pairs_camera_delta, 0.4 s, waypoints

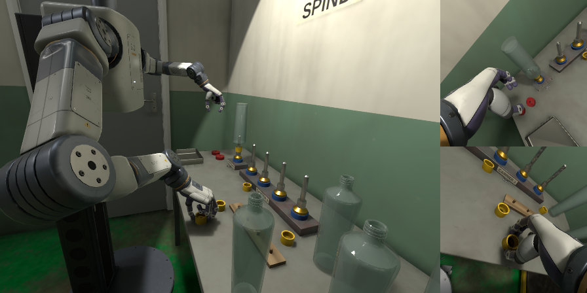R -63 231 668, -2 95 30, 99 -2 15, 37, tips 15 20 124, 24 72 126, 6 71 125, -10 40 66, -22 39 60. L -31 -202 1085, -4 95 30, -99 0 -15, 44, tips 16 -17 124, 24 -76 125, 6 -77 125, -10 -40 66, -21 -39 59. Base. Camera 1166, 4 -95 -30

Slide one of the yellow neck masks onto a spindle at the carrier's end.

R: position x=+0 y=+0 z=+0 grip=-18 thumb thumb_x=+0 thumb_y=+3 thumb_z=+0 index index_x=+0 index_y=-6 index_z=+0 middle middle_x=+0 middle_y=-4 middle_z=+0 ring ring_x=+0 ring_y=+0 ring_z=-1 little little_x=+0 little_y=+0 little_z=+0 | L: rotation rx=+0.0 ry=+0.1 rz=+0.0 thumb thumb_x=+0 thumb_y=+0 thumb_z=+0 index index_x=+0 index_y=+0 index_z=+0 middle middle_x=+0 middle_y=+0 middle_z=+0 ring ring_x=+0 ring_y=+0 ring_z=+0 little little_x=+0 little_y=+0 little_z=+0 | base forward=+0 left=+0 turn_left=+0.0
